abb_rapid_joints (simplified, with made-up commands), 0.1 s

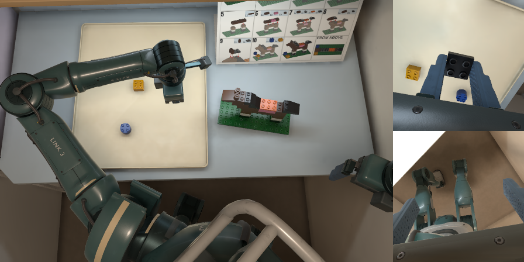R joints -20 140 57 112 -38 91 -123, 316 -169 376, 0 0 -100, 0 -100 0, 110. L joints 114 66 -112 116 -82 85 -10, 401 296 154, 1 0 -100, -85 -53 -1, 31. Torso joints 315. Base. Camera 112 84 1028, 24 12 -96, 45 -89 0
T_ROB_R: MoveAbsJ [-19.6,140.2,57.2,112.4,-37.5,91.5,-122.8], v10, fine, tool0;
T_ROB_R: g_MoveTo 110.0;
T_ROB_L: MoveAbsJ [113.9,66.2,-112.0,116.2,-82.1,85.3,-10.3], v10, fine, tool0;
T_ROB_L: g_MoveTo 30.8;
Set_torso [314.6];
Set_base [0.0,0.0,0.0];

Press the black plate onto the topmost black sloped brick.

T_ROB_R: MoveAbsJ [-19.6,140.1,57.1,112.5,-37.6,91.4,-122.7], v10, fine, tool0;
T_ROB_L: MoveAbsJ [113.6,56.5,-109.0,114.9,-78.5,85.0,-6.9], v400, fine, tool0;
T_ROB_L: g_MoveTo 19.4;
